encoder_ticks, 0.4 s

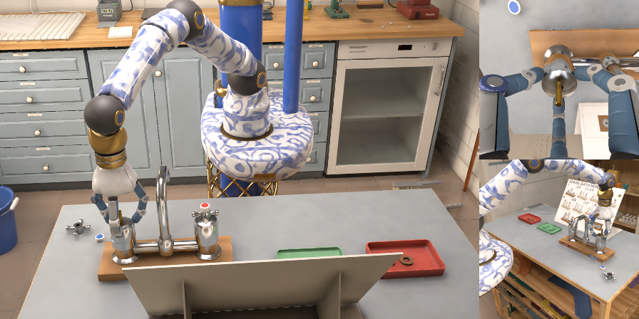R joints 40 44 12 71 -9 65 -86, 541 -304 958, 1 0 -100, 51 86 0, 46, tips 0 -30 145, 27 15 146, -28 16 146. Torso joints 531. Base. Camera 1412 -102 1616, -86 5 -51, 6 100 -1
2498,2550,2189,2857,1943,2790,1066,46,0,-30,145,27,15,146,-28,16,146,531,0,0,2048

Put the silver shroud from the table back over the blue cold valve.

2499,2552,2190,2861,1942,2784,1061,53,0,-34,146,31,17,146,-31,17,146,531,0,0,2048
